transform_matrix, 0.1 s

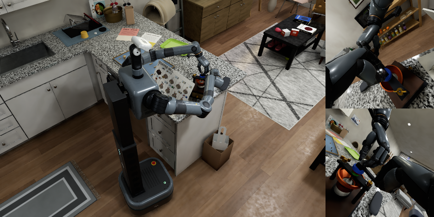R 709 109 211, 29 49 -82, 42 71 57, 0, tips 17 36 123, 24 48 123, 6 56 125, -14 43 56. L 664 177 224, -1 1 -100, -41 91 1, 16, tips 18 -31 123, 25 -63 124, 6 -63 124, -13 -42 57. Base. Camera -353 -1154 1494, 31 63 -71, 89 -46 -2
right matrix: -0.861 0.417 0.292 0.709 0.509 0.709 0.487 0.109 -0.004 0.568 -0.823 0.211; gripper: 0.000; thumb: 0.017 0.036 0.123; index: 0.024 0.048 0.123; middle: 0.006 0.056 0.125; ring: -0.014 0.043 0.056
left matrix: -0.914 -0.406 -0.006 0.664 -0.406 0.914 0.010 0.177 0.002 0.011 -1.000 0.224; gripper: 0.016; thumb: 0.018 -0.031 0.123; index: 0.025 -0.063 0.124; middle: 0.006 -0.063 0.124; ring: -0.013 -0.042 0.057
base: 0.000 0.000 0.000

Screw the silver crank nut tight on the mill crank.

right matrix: -0.860 0.416 0.294 0.710 0.510 0.707 0.491 0.109 -0.003 0.572 -0.820 0.210; thumb: 0.017 0.046 0.120; index: 0.024 0.045 0.121; middle: 0.006 0.043 0.117; ring: -0.013 0.043 0.056
left matrix: -1.000 0.018 -0.002 0.666 0.018 1.000 0.003 0.175 0.002 0.003 -1.000 0.224; gripper: 0.001; thumb: 0.018 -0.037 0.121; index: 0.025 -0.060 0.123; middle: 0.006 -0.060 0.123
